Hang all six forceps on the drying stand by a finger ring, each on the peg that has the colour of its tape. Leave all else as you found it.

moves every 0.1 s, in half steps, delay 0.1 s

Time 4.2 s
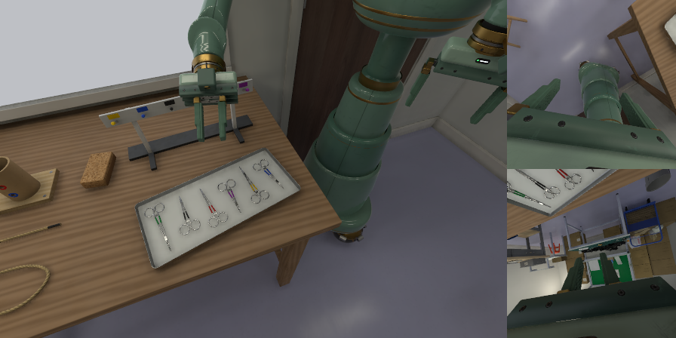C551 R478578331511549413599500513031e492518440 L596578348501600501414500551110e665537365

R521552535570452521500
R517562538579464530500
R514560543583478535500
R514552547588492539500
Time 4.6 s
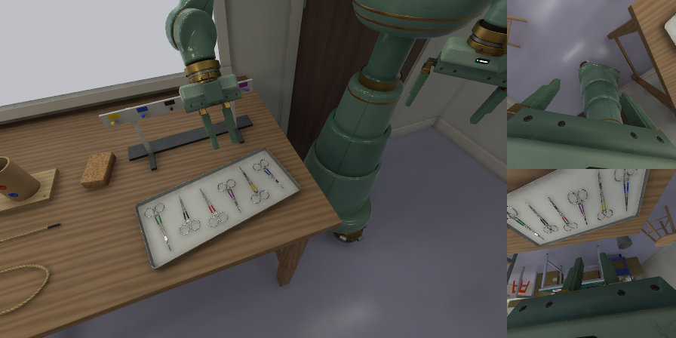C551 R483589337522585453590500543031e486505425 L596578349501600501414500551110e665537365

R510534543575502537500
R509516531554506531500
R505506521531506518500
hold
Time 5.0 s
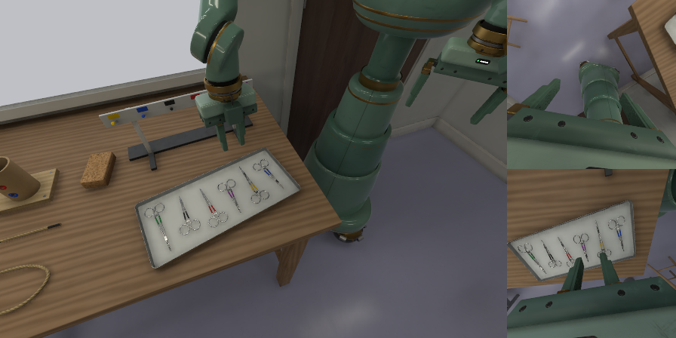C551 R485595345502600496591500542031e494498406 L596578348501600501414500551110e665537365

R500500504505500503500
hold
hold
hold
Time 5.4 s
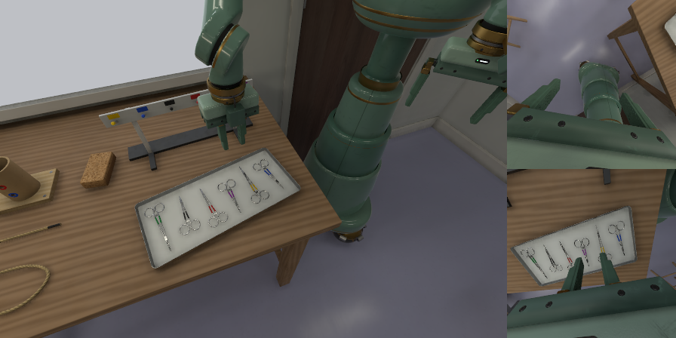C551 R485595346500600500591500541031e497498403 L596578348501600501414500551110e665537365

L500502500
L500504500e504500491
R502498501 L501508503e504504488
L502510501e503508490
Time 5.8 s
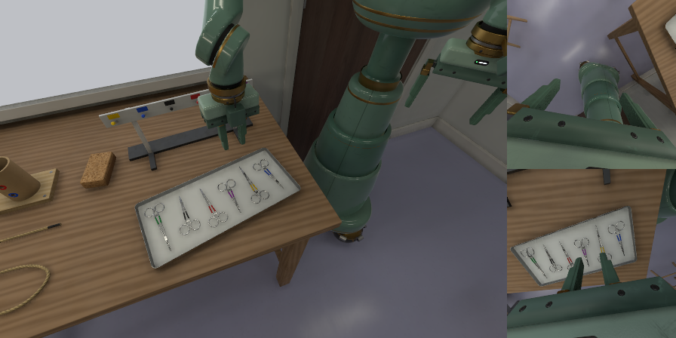C551 R485595346500600500591500541031e497498403 L596578348501600501414500551110e665537364

L500512500e502510492
Re487502505 L500514500e502512492
Re484504505 L500516500e501516494
R499498502e483504507 L500518500e503518495
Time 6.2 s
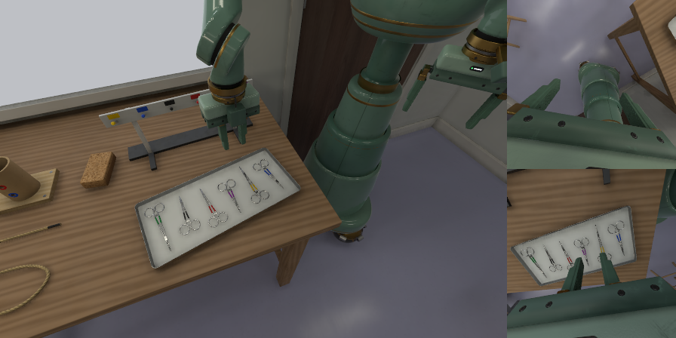C551 R485595346500600500591500541031e494498404 L596581348501600501414500551110e666539362

Re484504505 L499522502e504520493
Re484504505 L501524503e504522493
Re481506506 L502526501e502524492
Re481506506 L500528500e502526492
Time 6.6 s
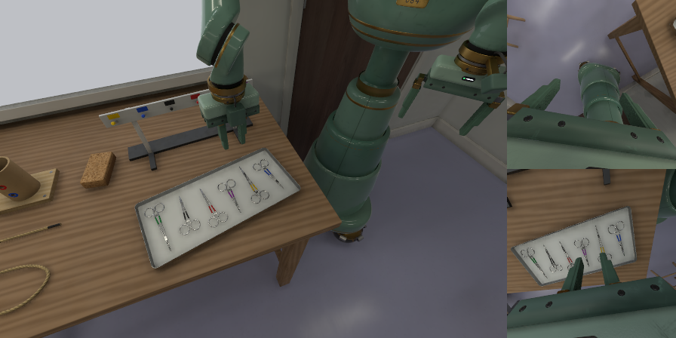C551 R485595346500600500591500541031e491499405 L596586349501600501414500551110e666543361

Re481508506 L500530500e502528492
Re481508506 L500534500e502532492
R500498500e481510506 L500534500e502534492
R499498502500500500500e481510506 L500536500e501534494
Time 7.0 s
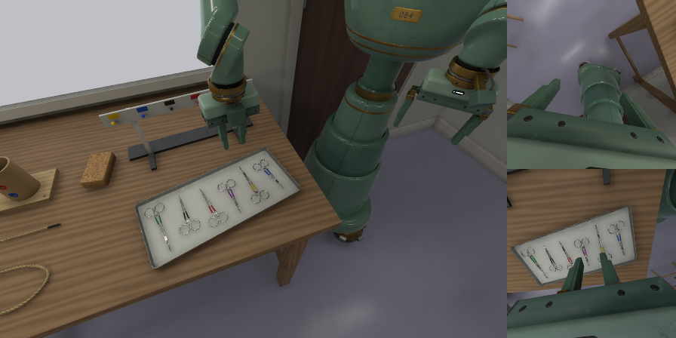C551 R485595346500600500591500541031e487501406 L596593348501600501414500551110e666549359

Re481510506 L502538501e502536492
Re481512506 L502540501e502538492
Re481514506 L500540500e502540492
Re483514507 L500542500e502542492
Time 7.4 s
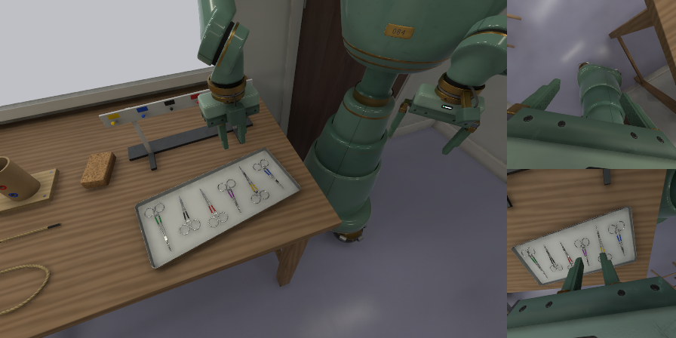C551 R485595346500600500591500541031e483503408 L596601348501600501414500551110e667557358

Re484514505 L499544502e502542492
Re484516505 L501546503e502542492
R500498500e484516505 L502546501e502542492
Re484516505 L500546500e502542492
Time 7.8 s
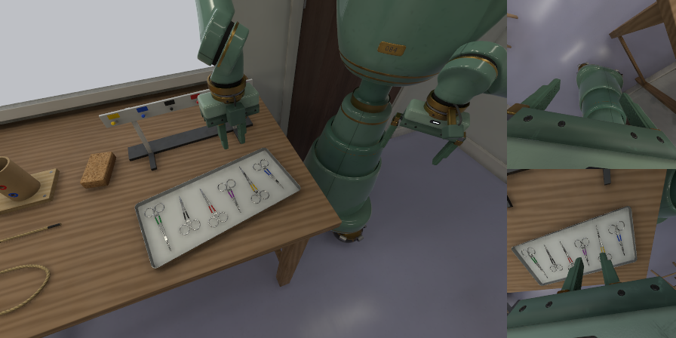C551 R485595346500600500591500541031e479506409 L596611349501600501414500551110e667566356

Re486516506 L500546500e502542492
Re486518506 L500548500e501542494
Re486518506 L500546500e501542494
R499500502e487518505 L500544500e502542492
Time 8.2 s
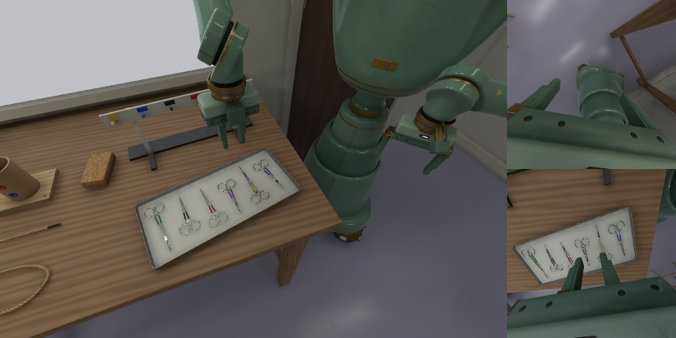C551 R485595346500600500591500541031e476510411 L596621349501600501414500551110e667575354

Re487518505 L502544501e500542491
Re487518505 L502544501e502542492
Re489518504 L499544502e500542491
Re489520504 L500542500e500542491
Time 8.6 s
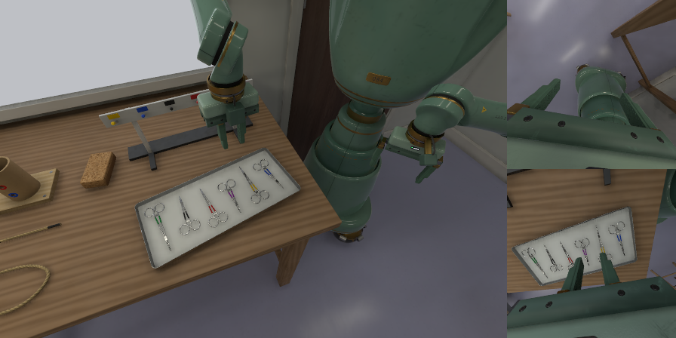C551 R485595346500600500591500541031e473513412 L597630349501600501414500551110e668583353

Re489520504 L500540500e499542493
Re489520504 L500542500e499542493
Re489520504 L500540500e500542491
Re489522504 L502542501e500542491
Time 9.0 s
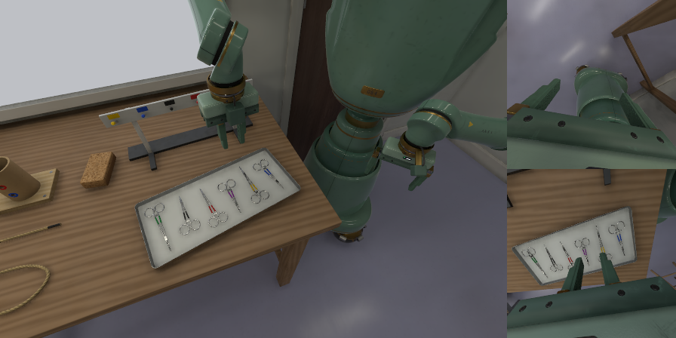C551 R485595346500600500591500541031e471517413 L596639349501600501414500551110e668592351

Re489522504 L502544501e500544491
Re490522502 L500544500e500544491
Re490522502 L499542502e499544493
Re490522502 L499542502e499542493
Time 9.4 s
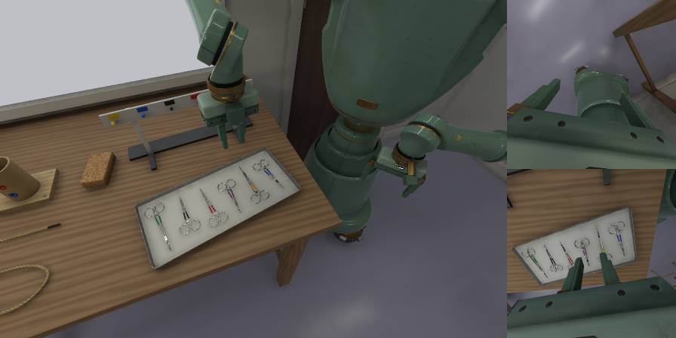C551 R485595346500600500591500541031e468522414 L596648348501600501414500551110e668601349

R499500502e490522502 L502542501e499542493
Re490522502 L502540501e500542491
Re491524500 L500538500e498544490
Re491524500 L500538500e498544490
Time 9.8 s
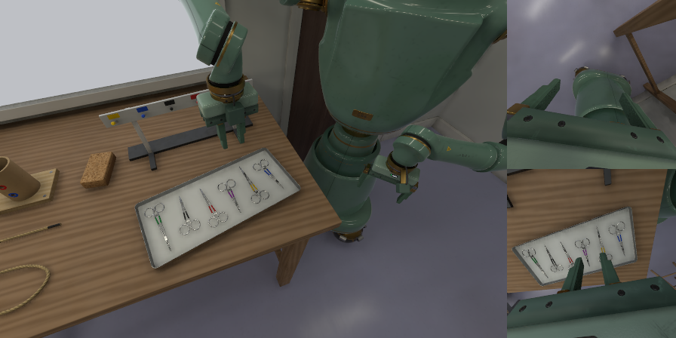C551 R485595346500600500591500541031e466527414 L596657349501600501414500551110e668610348

Re492524498 L500536500e498544490
Re492524498 L500532500e497542492
Re494522499 L500532500e499538493
Re495520497 L502530501e498532495
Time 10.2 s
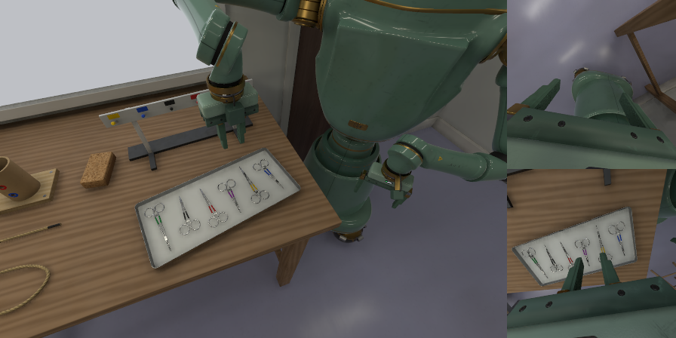C551 R485595346500600500591500541031e465532414 L596664349501600501414500551110e667619346

Re495516497 L502528501e500528496
R500502500e496516498 L500526500e499526497
Re496514498 L500524500e499524497
Re496514498 L499520502e499522497
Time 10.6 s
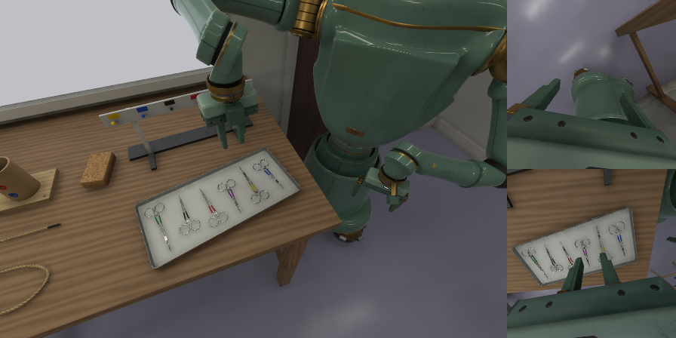C551 R485595346500600500591500542031e464535414 L596670348501600501414500551110e667626345

R501500503e496512498 L501518503e499520497
Re496510498 L500516500e499518497
L500514500e499514497
R500502500 L500510500e499510497
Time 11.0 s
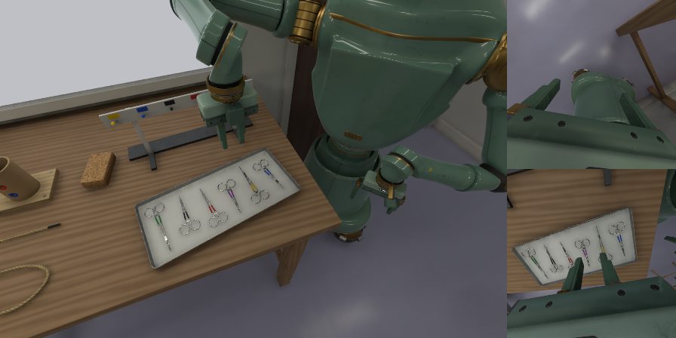C551 R485595346500600500591500541031e463538414 L596674348501600501414500551110e667630344

L502508501e501508498
L502506501e500506500
L500504500
hold
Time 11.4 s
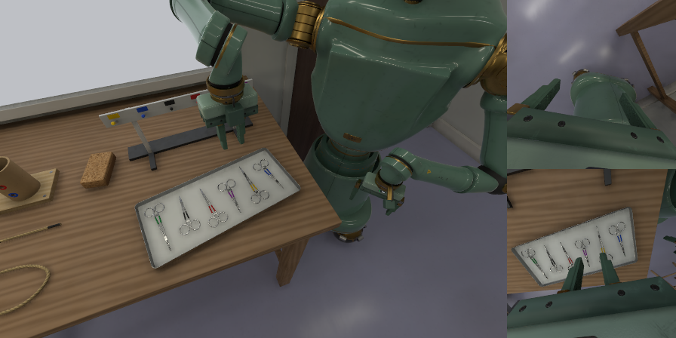C551 R485595346501600500591500541031e462539414 L596675348501600501414500551110e667632344

hold
hold
R501508494
R498518486499500502500
R495538471
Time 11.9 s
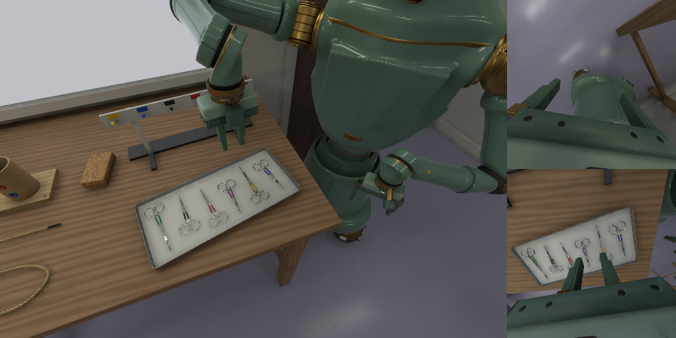C551 R485596345500600500591500542031e462539414 L596675348501600501414500551110e667632344

R494558459
R494574450500498500500
R492584449
R494580459500498500500
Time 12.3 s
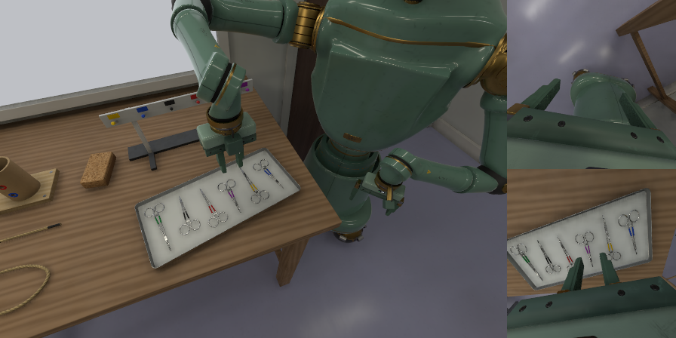C551 R484609336500600500591500542031e463544406 L596675348501600501414500551110e667632344

R496564471499498502500
R498538486
R500518496
hold
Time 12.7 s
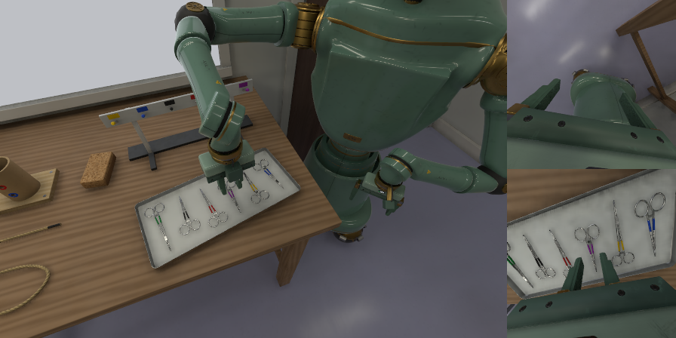C551 R483621331499600500590501543031e465552399 L596675348501600501414500551110e667632344

R500502500
hold
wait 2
R501510503
R501522503499500497500
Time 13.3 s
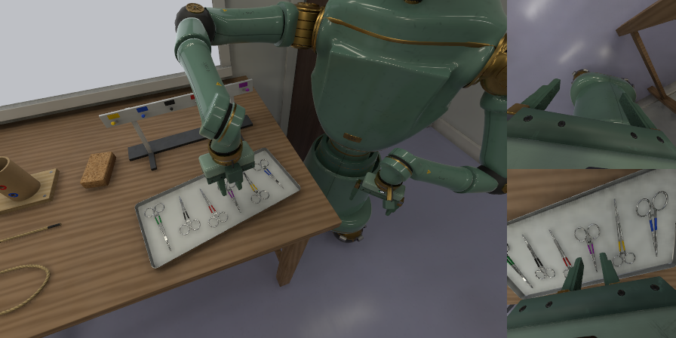C551 R483621331499600500590501543031e465552399 L596675348501600501414500551110e667632344

R498532504
R499534502
R501530503
R502520501
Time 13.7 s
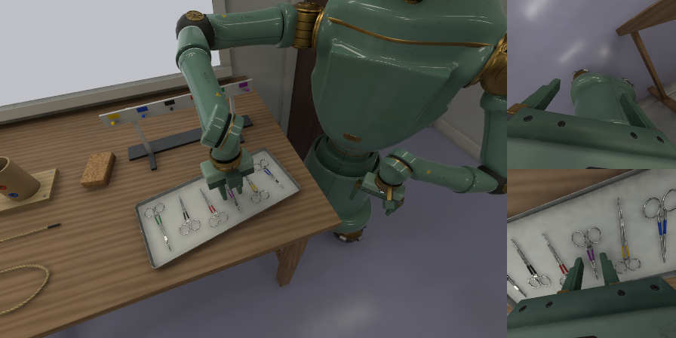C551 R482628331500600500590500543031e464555399 L596675348501600501414500551110e667632344

hold
hold
hold
R500500500500498500469
hold
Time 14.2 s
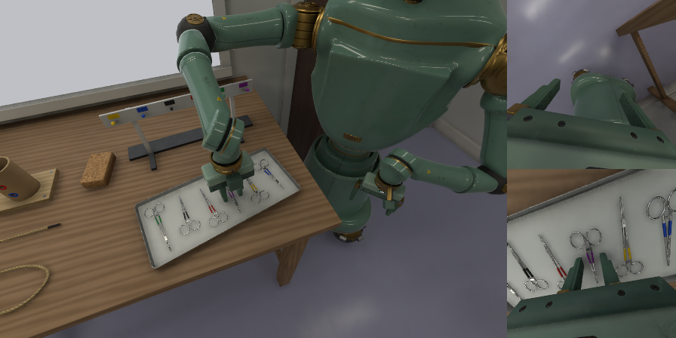C551 R482630331500600500590500543030e464557399 L596675348501600501414500551110e667632344

hold
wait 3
R500490500
R501476503
R504450511503498504500
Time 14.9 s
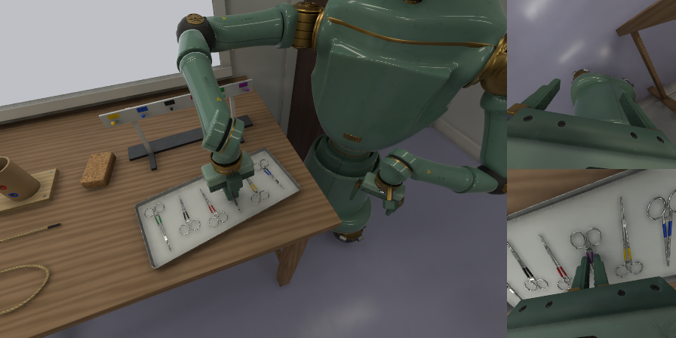C551 R482630331500600500590500544009e464557399 L596675348501600501414500551110e667632344

R509428522510496507500
R516408539518488513500
R523402556526482520500e524410496
R529410572535478524500e534410486
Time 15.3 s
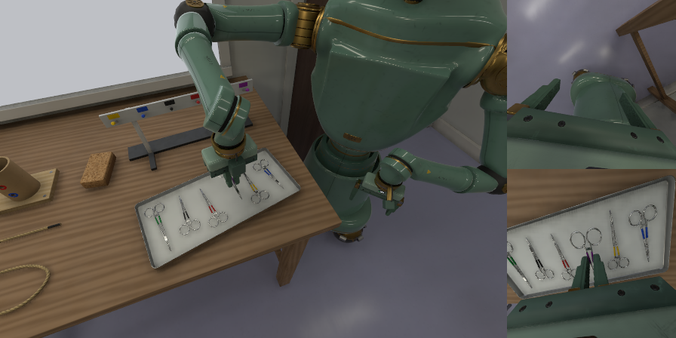C551 R484616336495600505588501547009e465548400 L596675348501600501414500551110e667632344

R535426582543476526500e544416479
R536450585547476526500
R535468587547476526500
R536474589548476524500
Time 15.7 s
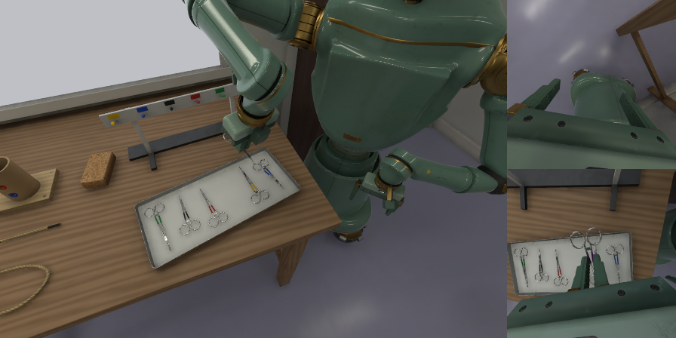C551 R491601351476593529578501562009e472531397 L596676348501600501414500551110e667632344

R535476591550478520500
R530480588553480520500
R524482586551482519500
R518486576548484515500
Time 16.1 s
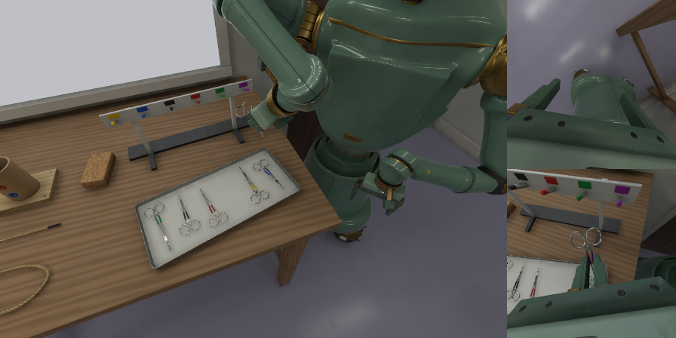C551 R498596369457573552568488573009e482522390 L596675348501600501414500551110e667632344

R509490558541488512500
R502494537531492509500
R500496518520496505500
hold
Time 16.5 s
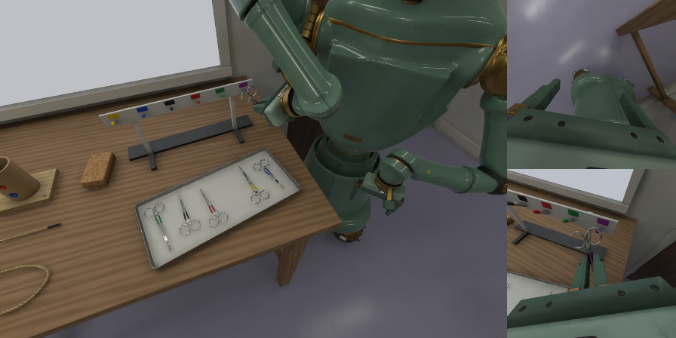C551 R501594381445552566562472573009e490520384 L596675348501600501414500551110e667632344

R499500502
R499500502500500500500
hold
hold
hold
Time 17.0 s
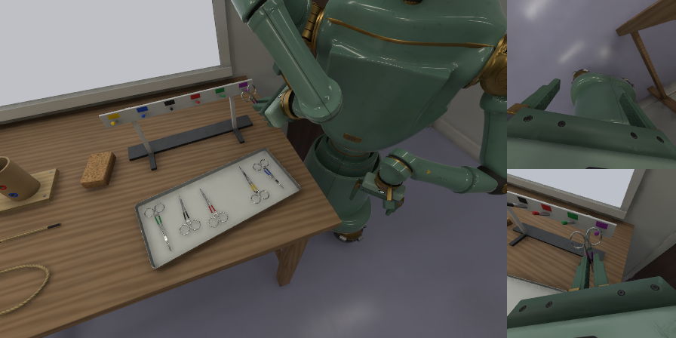C551 R500594382445549568562470572009e491520383 L596675348501600501414500551110e667632344

R496502504502500501500
R492506512
R488514525
R484522537
R484526541
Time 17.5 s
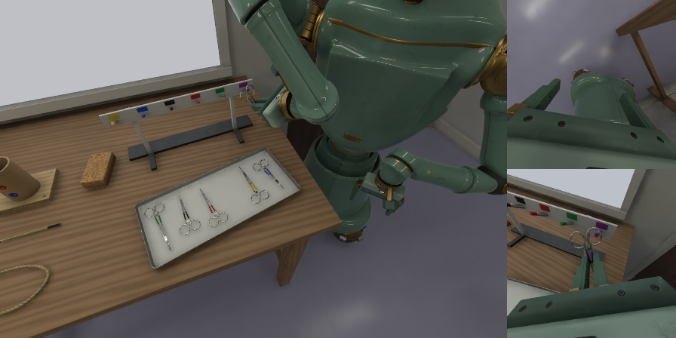C551 R499595384445548568562470572009e490521383 L596675348501600501414500551110e667632344

R485528539
R489524530
R492518521
R497510510
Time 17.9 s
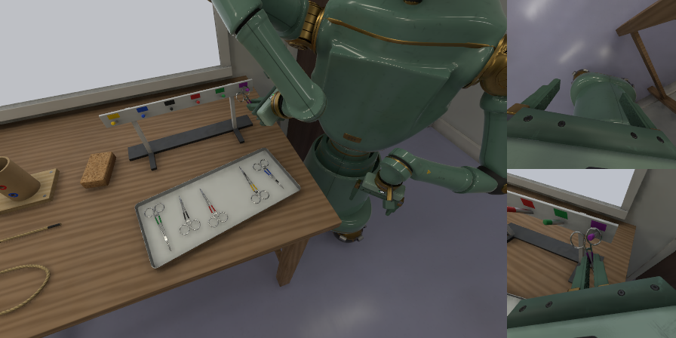C551 R496601392444548568562470572009e484526386 L596675348501600501414500551110e667632344

hold
hold
hold
R500498500500500500522
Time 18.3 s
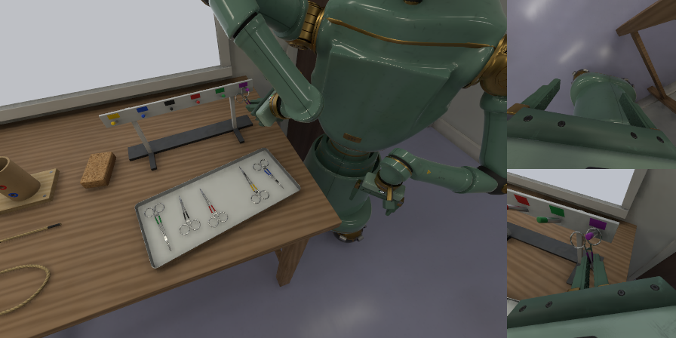C551 R495602393445548568562470572009e483527386 L596675348501600501414500551110e667632344

hold
hold
hold
hold
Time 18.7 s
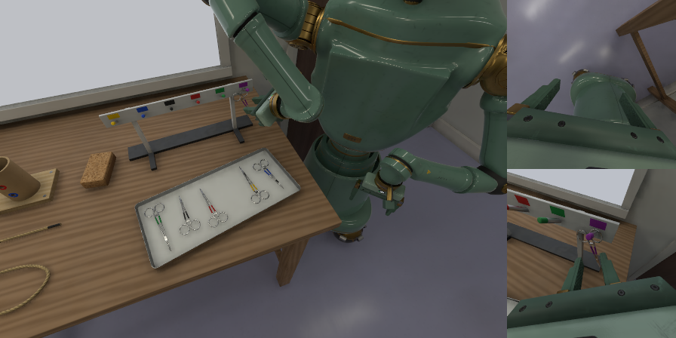C551 R495602393445548568562470572031e483527386 L596675348501600501414500551110e667632344

hold
R504500493
R506500483
R505500462496502500500
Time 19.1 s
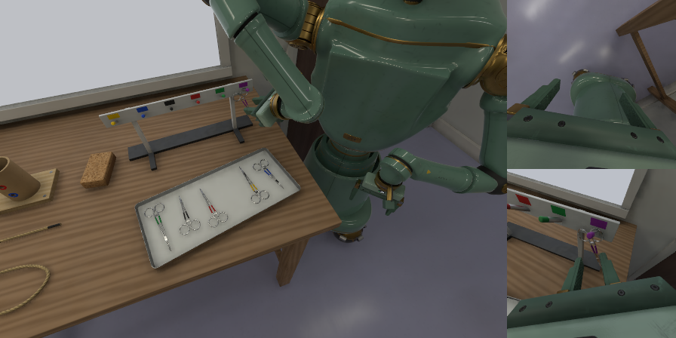C551 R496602392444548568562470572031e483527385 L596675348501600501414500551110e667632344

R498502441490502497500
R478506427480504495500
R456512418472504493500
R436514413465506489500
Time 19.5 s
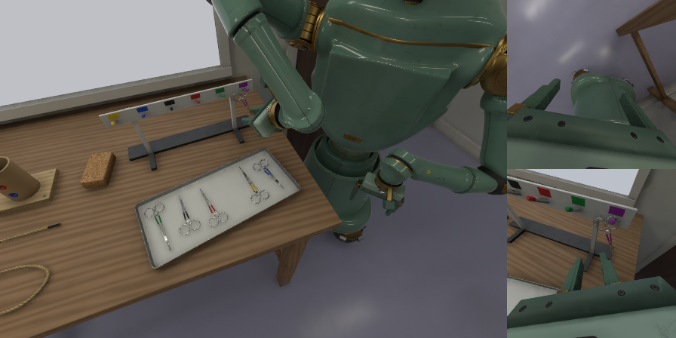C551 R493603379448555565564475573031e485526383 L596675348501600501414500551110e667632344

R425516407462508488500
R422516405460510487500e448536537
R420518405458510486500
R419518406458512486500
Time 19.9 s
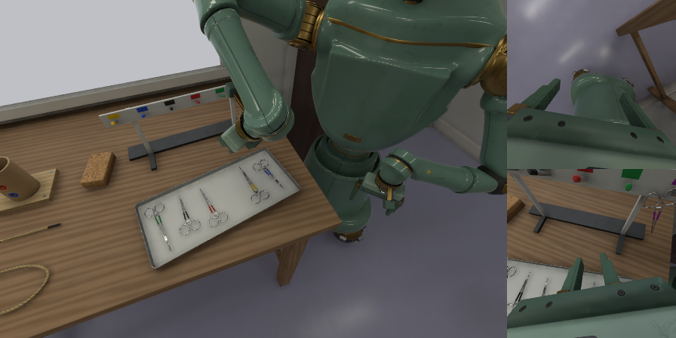C551 R478607360457575550567489573031e478529389 L596675348501600501414500551110e667632344

R420516405458512486500
R421516403459514484500
R420518405461514483500
R420520405462514481500
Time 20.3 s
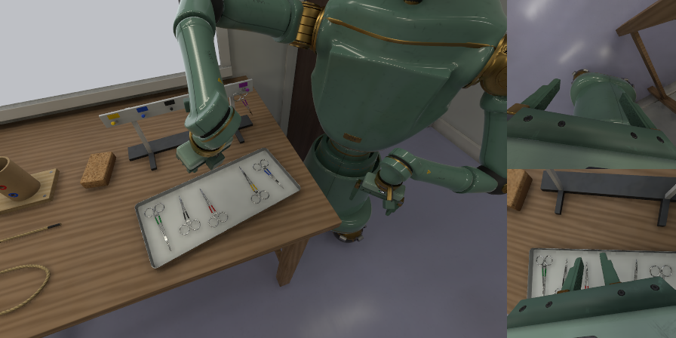C551 R459611338473592528575502566031e471541392 L596675348501600501414500551110e667632344

R422524405461514480500
R425530412461514480500
R433536420463516480500
R450538439468514480500
